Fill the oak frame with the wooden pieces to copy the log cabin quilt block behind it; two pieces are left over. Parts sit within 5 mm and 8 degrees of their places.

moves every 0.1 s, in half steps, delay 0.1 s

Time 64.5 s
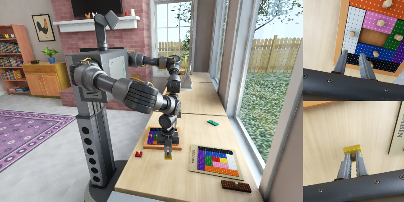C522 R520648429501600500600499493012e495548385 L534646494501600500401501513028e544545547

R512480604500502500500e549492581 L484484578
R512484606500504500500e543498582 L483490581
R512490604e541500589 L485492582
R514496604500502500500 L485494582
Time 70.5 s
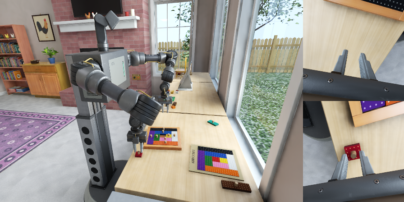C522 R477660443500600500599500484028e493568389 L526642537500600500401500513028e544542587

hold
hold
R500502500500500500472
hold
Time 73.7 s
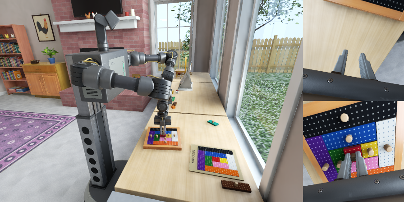C522 R517657483500600500599500488012e510560430 L526642537500600500401500513028e544542587

R500512500
R500512500
R500510500
hold
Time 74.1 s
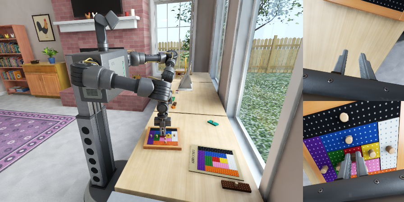C522 R517659483500600500599500488012e510561431 L526642537500600500401500513028e544542587

hold
R500502500500500500516
hold
hold
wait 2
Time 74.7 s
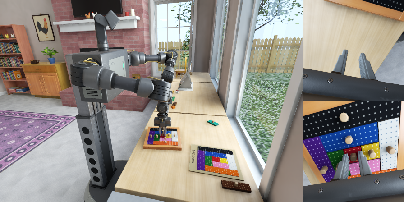C522 R517659483500600500599500488028e510561431 L526642537500600500401500513028e544542587

R499490494
R495470487
R488454468
R479450441e499456438
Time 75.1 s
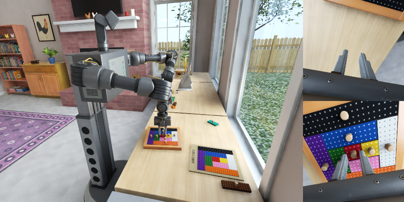C522 R516654481500600500599500488028e510557426 L526642537500600500401500513028e544542587

R474454420e492454419
R469464411e484464411
R467472407e476470405
R466478405e469476409
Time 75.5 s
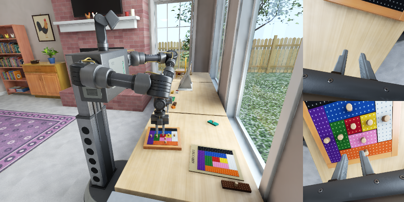C522 R510645464500600500599500488028e506549407 L526642537500600500401500513028e544542587

R466484403e463476408
R466490403
R468494413500500500500
R473498424
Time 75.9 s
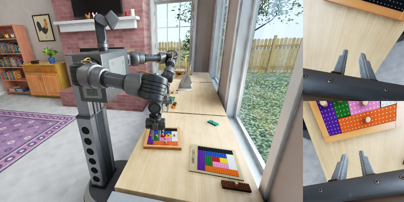C522 R502641443500600500599500488028e497545387 L526642537500600500401500513028e544542587

R480504443
R486510460
R493510479
R498506492
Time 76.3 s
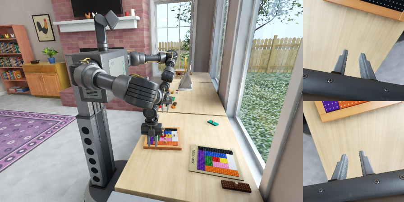C522 R498642432500600500599500488028e490546378 L526642537500600500401500513028e544542587

hold
hold
hold
hold
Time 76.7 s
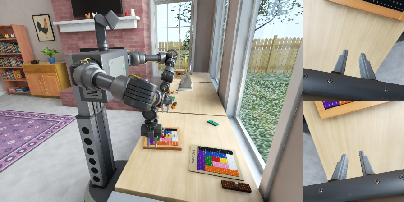C522 R498642431500600500599500488028e490546378 L526642537500600500401500513028e544542587

hold
hold
hold
hold
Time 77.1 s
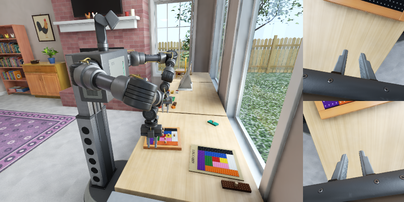C522 R498642431500600500599500488028e490546378 L526642537500600500401500513028e544542587

done
